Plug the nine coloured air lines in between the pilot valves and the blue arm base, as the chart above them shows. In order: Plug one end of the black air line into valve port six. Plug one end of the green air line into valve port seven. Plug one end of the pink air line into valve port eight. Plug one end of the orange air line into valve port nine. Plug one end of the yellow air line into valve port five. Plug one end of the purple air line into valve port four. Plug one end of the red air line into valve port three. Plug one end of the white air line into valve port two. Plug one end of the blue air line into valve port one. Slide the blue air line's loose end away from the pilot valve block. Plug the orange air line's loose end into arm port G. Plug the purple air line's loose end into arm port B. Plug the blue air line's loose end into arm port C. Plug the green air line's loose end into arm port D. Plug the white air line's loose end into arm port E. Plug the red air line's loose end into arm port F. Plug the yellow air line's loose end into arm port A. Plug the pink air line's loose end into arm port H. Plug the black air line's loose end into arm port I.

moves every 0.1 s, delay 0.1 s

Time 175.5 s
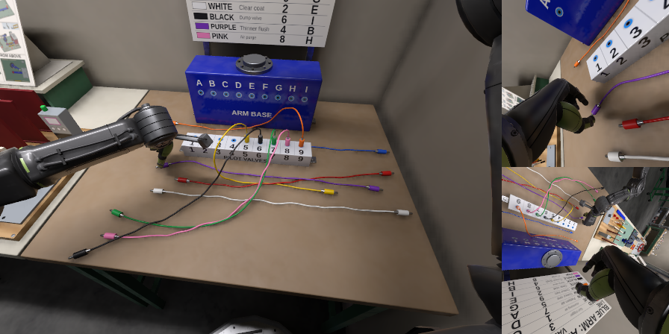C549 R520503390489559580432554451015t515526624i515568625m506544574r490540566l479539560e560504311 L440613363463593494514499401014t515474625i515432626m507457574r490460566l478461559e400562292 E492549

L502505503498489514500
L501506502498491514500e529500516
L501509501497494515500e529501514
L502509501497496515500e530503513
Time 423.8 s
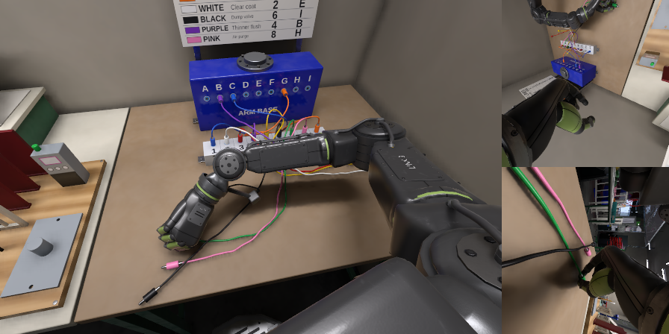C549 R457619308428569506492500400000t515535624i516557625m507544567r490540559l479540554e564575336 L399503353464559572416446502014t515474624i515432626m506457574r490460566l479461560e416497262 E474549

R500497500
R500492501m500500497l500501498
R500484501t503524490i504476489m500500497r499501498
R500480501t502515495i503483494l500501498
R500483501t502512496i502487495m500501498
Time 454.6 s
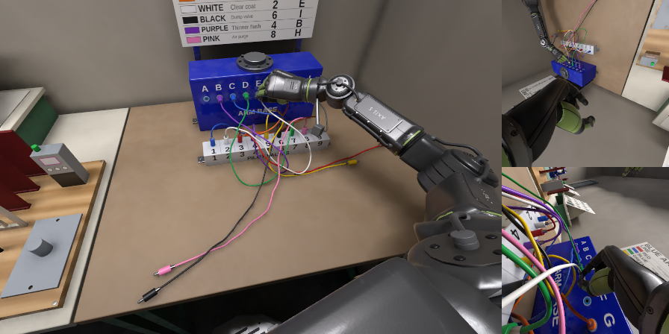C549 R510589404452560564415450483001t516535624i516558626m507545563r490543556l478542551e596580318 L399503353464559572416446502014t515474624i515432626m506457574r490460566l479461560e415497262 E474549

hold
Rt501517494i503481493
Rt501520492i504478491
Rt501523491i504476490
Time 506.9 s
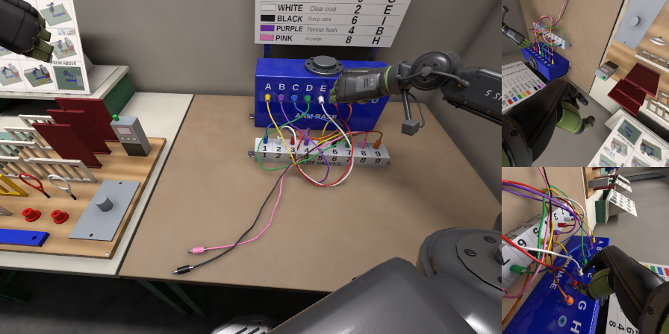C549 R562582389504570571400501505011t515528624i516565625m506544574r490540566l478539560e623544291 L402540363464559572416446502014t515474624i515432626m506457574r490460566l479461560e401505257 E474549

R483484477496486496500
R479483473495483495500
R477485472495482495500
R474491472495482495500
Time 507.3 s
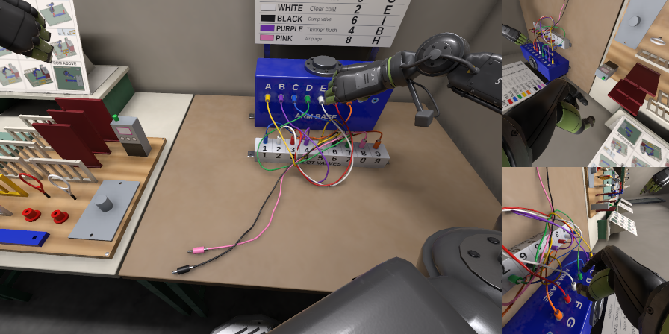C549 R555577380495573568401506486015t515526624i516567625m506544574r490540566l478539560e623545292 L402540363464559572416446502014t515474624i515432626m506457574r490460566l479461560e401505258 E474549

R472496472495483495500
R470500471495483495500
R468502471495482495500
R468503471495482495500
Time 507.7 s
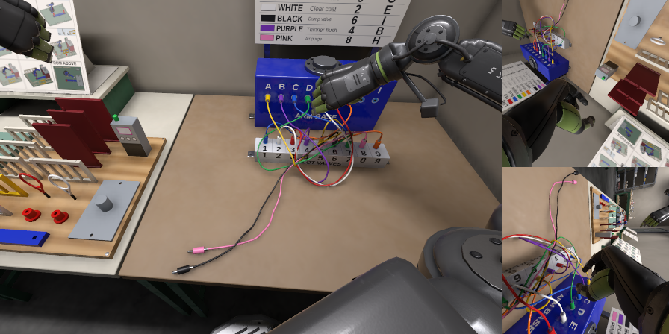C549 R543575368484578560409512460015t515526624i516567625m506544574r490540566l478539560e620546297 L402540363464559572416447502014t515474624i515432626m506457574r490460566l479461560e402505258 E474549

R468503471495483495500
R468503471495483495500
R468503471495482495500
R468503471495482495500
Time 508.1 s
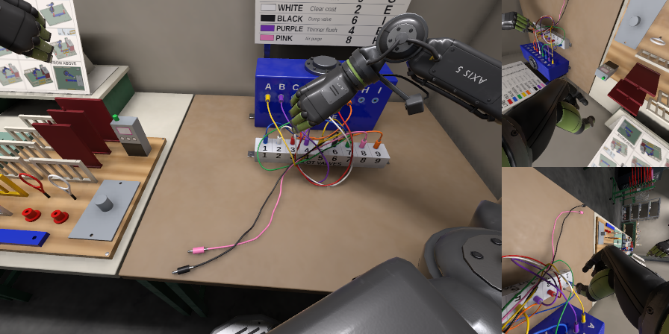C549 R530578355476584549424515437015t515526624i516567625m506544574r490540566l478539560e615550307 L402540363464559572416446502014t515474624i515432626m506457574r490460566l479461560e402505257 E474549

R468503471495483496500e476506528
R468503471495483496500e475505527
R467503471495483495500
R467504471495482495500
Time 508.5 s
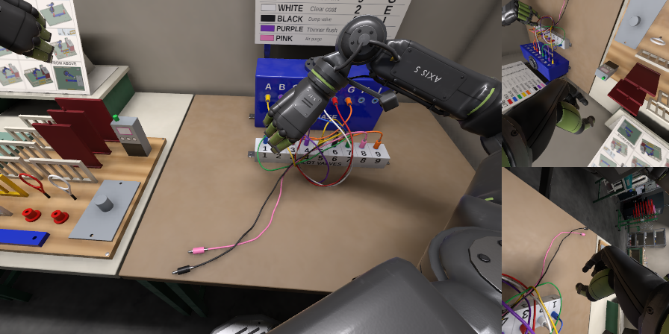C549 R516580343470589535444514418015t515526624i516567625m506544574r490540566l478539560e605553318 L402540363464559572416446502014t515474624i515432626m506457574r490460566l479461560e402505257 E474549

R467504471495482495500
R467504471495483495500
R467506470496483495500
R468513469496484496500
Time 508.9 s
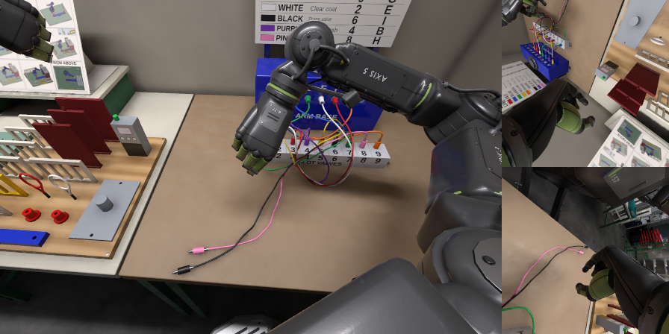C549 R502582330470593521468511406015t515526624i516567625m506544574r490540566l478539560e589556330 L402540363464559572416446502014t515474624i515432626m506457574r490460566l479461560e402505257 E474549

R469519468496485496500
R469525467496485496500
R469528467496485496500
R469529468496486496500
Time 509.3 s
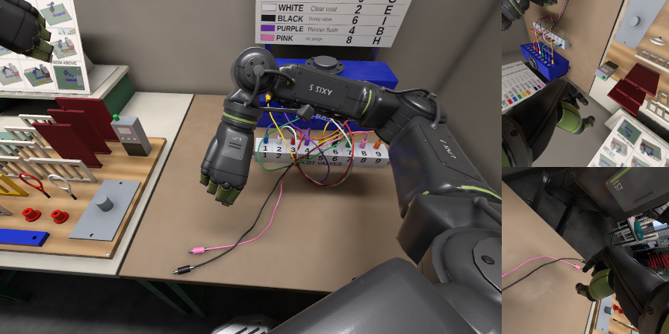C549 R489590317473596509492507401015t515526624i516567625m506544574r490540566l478539560e571561337 L402540363464559572416447502014t515474624i515432626m506457574r490460566l479461560e402504257 E474549

R471530469496487497500
R477529475497490498500
R485528482498493499500
R493521490499496499500
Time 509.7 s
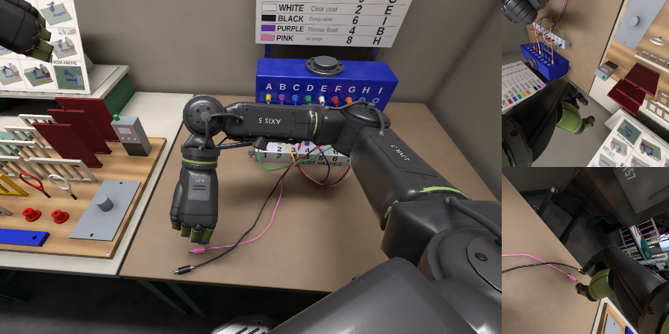C549 R477603304478598499511501401015t515526624i516567625m506544574r490540566l478539560e553569339 L402540363464559572415447502014t515474624i515432626m506457574r490460566l479461560e402504257 E474549

R499514496500498500500
R501506499
hold
hold
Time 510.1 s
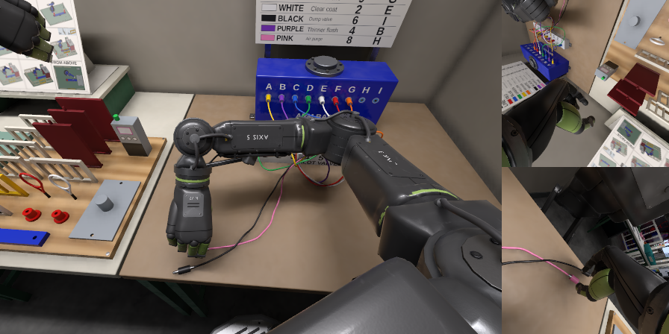C549 R475610302479598497515500401015t515526624i516567625m506544574r490540566l478539560e550573338 L402540363464559572415447502014t515474624i515432626m506457574r490460566l479461560e402504257 E474549

hold
R501501500500500504500
R502503500499500509500
R504505500498500514500
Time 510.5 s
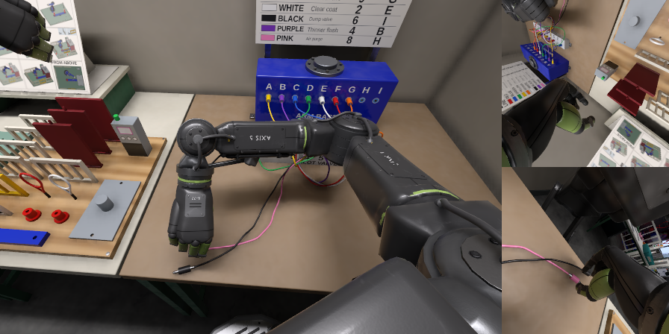C549 R475611302475597497515501401015t515526624i516567625m506544574r490540566l478539560e551573338 L402540363464559572415447502014t515474624i515432626m506457574r490460566l479461560e402504257 E474549

R506507500497500518500
R506508501497500519500
R505509501497500519500
R504510500497500519500
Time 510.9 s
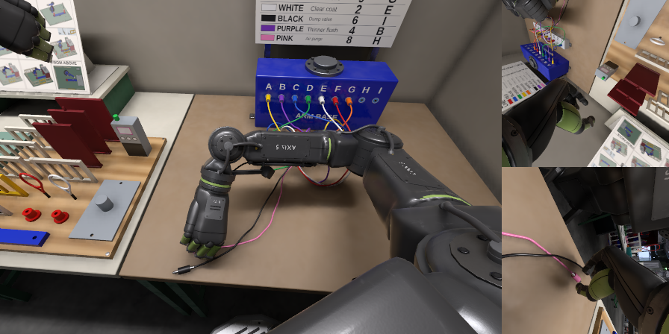C549 R476614302451587493515500401015t515526624i516567625m506544574r490540566l478539560e563579334 L402540363464559572415447502014t515474624i515432626m506457574r490460566l479461560e402504257 E474549

R503510499497500519500
R502508499498500516500
R502506499498500511500
R501504499499500506500
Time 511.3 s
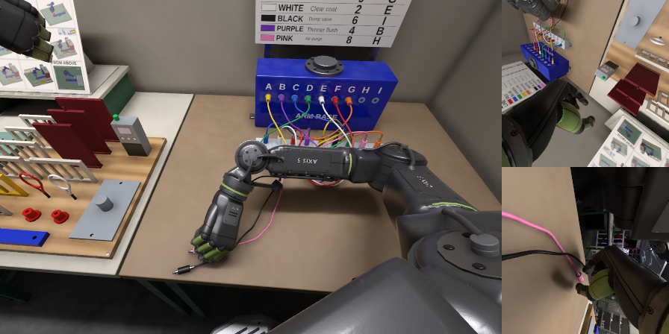C549 R476617302431572490515500401015t515526624i516567625m506544574r490540566l478539560e575585328 L402540363464559572415447502014t515474624i515432626m506457574r490460566l479461560e402505257 E474549

R500503499
R500502499
R500503499
R500504499
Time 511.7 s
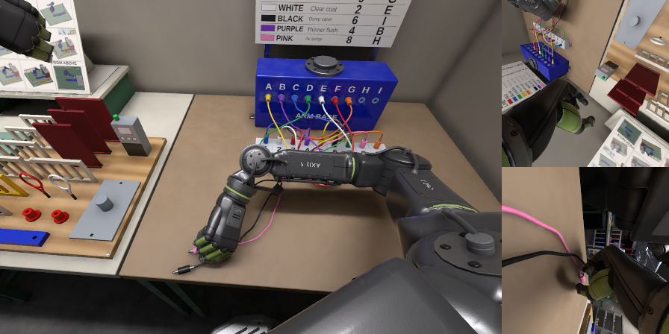C549 R476619302429569490515500401015t515526624i516567625m506544574r490540566l478539560e578586326 L402540363464559572415447502014t515474624i515432626m506457574r490460566l479461560e402505257 E474549

R500505499
R500505499t500501500i499500500
R500505499
hold
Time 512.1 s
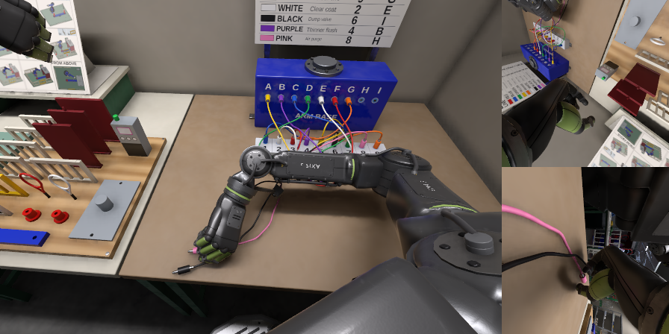C549 R476620303428569489515500401015t514526624i515567625m506544574r490540566l478539560e577587326 L402540363464559572416446502014t515474624i515432626m506457574r490460566l479461560e402505258 E474549

Ri500501501
R500504499t502501500
R500502499
R500500499t502505500i501495500
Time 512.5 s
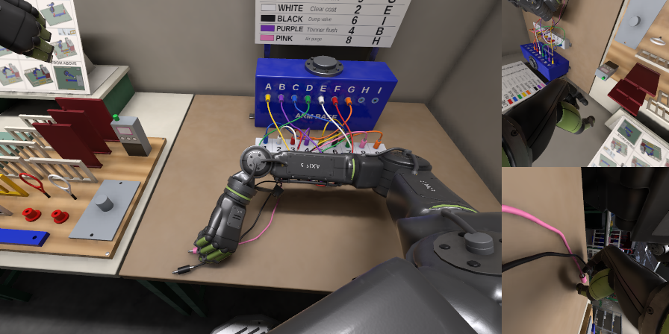C549 R476619303428569489515500401014t514526624i515567625m506544574r490540566l478539560e578587326 L402540363464559572416447502014t515474624i515432626m506457574r490460566l479461560e402505258 E474549

R500499499t501505500
Rt501505500i501494500
Rt501504500i501494500
Rt500504500i500494500
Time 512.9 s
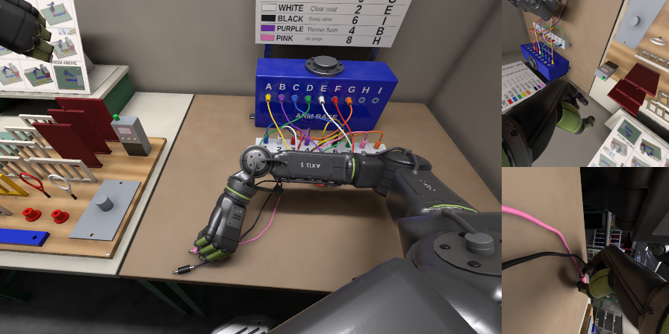C549 R476619302429569489515500401007t515531624i515563626m506544574r490540566l478539560e578587326 L402540363464559572415447502014t515474624i515432626m506457574r490460566l479461560e402505258 E474549

Rt500504500i501493499
Rt500504500i501492499
Rt500504499i501493498
Rt501514495i503483494m500500498r500501498l500501498
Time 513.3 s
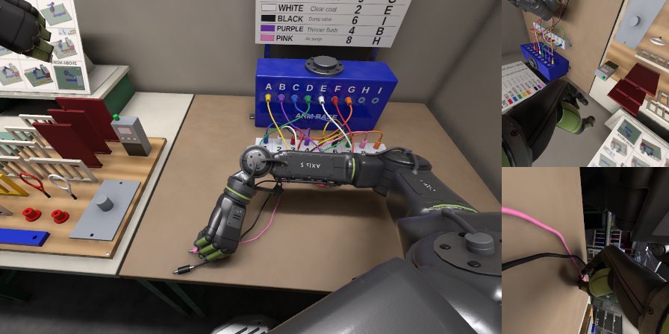C549 R476619302429569489515500401003t515534625i515559626m506544574r490540566l478539560e578587326 L402540363464559572416447502014t515474624i515432626m506457574r490460566l479461560e402505258 E474549

Rt503524490i505474488m500500497r500500497l501500497
Rt504527488i506472486m500500497r500500497l501501497
Rt503527488i506471486m500500497r500500497l501501497
Rm500500497r500500497
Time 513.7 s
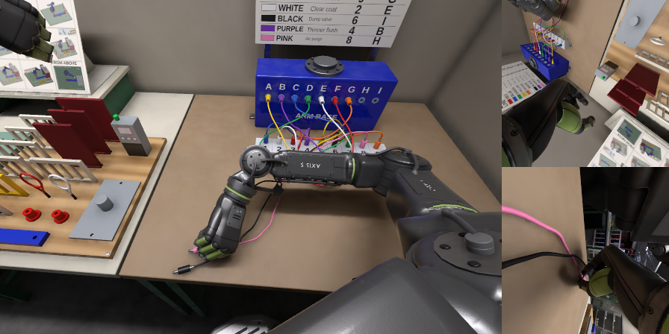C549 R476619302429569489515500401000t515536624i516558626m506544571r490540563l479539557e578587326 L402540363464559572415447502014t515474624i515432626m506457574r490460566l479461560e402505258 E474549

Rm500500497r500500497l500500498
Rm500500497r500500497l500500498
R500500500
R500496501m500500497r500501497l500501498
